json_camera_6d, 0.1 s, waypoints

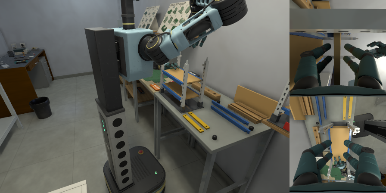R 285 -293 858, 9 87 49, -93 25 -27, 28, tips 19 -22 131, 19 22 131, -19 22 131, -19 -22 131. L 236 -192 1142, 65 34 -68, -4 -88 -47, 31, tips 18 23 131, 19 -24 131, -19 -23 131, -19 23 131. Base. Camera 1350, -3 -88 -47
{"right": {"position": [0.285, -0.293, 0.858], "rotation": [0.353, 0.432, -0.830, -0.931, 0.249, -0.266], "gripper": 0.028, "thumb": [0.019, -0.022, 0.131], "index": [0.019, 0.022, 0.131], "middle": [-0.019, 0.022, 0.131], "ring": [-0.019, -0.022, 0.131]}, "left": {"position": [0.236, -0.192, 1.142], "rotation": [0.760, -0.332, 0.558, -0.036, -0.880, -0.474], "gripper": 0.031, "thumb": [0.018, 0.023, 0.131], "index": [0.019, -0.024, 0.131], "middle": [-0.019, -0.023, 0.131], "ring": [-0.019, 0.023, 0.131]}, "base": [0.000, 0.000, 0.000]}

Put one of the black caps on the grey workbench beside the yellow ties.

{"right": {"position": [0.285, -0.293, 0.858], "rotation": [0.355, 0.432, -0.829, -0.930, 0.255, -0.265], "gripper": 0.028, "thumb": [0.019, -0.023, 0.131], "index": [0.019, 0.023, 0.131], "middle": [-0.019, 0.022, 0.131], "ring": [-0.019, -0.022, 0.131]}, "left": {"position": [0.226, -0.199, 1.156], "rotation": [0.763, -0.329, 0.557, -0.034, -0.880, -0.474], "gripper": 0.030, "thumb": [0.018, 0.023, 0.131], "index": [0.019, -0.023, 0.131], "middle": [-0.019, -0.023, 0.131], "ring": [-0.019, 0.024, 0.131]}, "base": [0.000, -0.001, 0.000]}
